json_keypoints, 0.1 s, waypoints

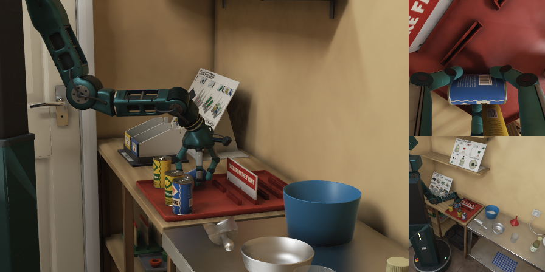R 307 -386 36, 0 0 -100, -91 42 0, 63, tips 0 -35 152, 29 17 153, -43 25 153. Base. Camera -1314 -1400 587, 83 51 -22, 52 -85 1
{"arm": {"points": [307.6, -385.4, 155.9, 344.8, -403.2, 35.9, 269.7, -368.6, 36.0], "thumb": [0.0, -35.4, 152.2], "index": [28.9, 16.7, 153.2], "middle": [-43.4, 25.1, 152.6]}, "base": [0.0, 0.0, 0.000]}

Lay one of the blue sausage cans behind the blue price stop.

{"arm": {"points": [308.8, -384.4, 156.0, 338.9, -398.7, 36.0, 277.8, -371.4, 36.1], "thumb": [0.0, -35.2, 152.1], "index": [24.3, 14.3, 152.2], "middle": [-41.9, 24.8, 152.5]}, "base": [0.6, 0.0, 0.001]}
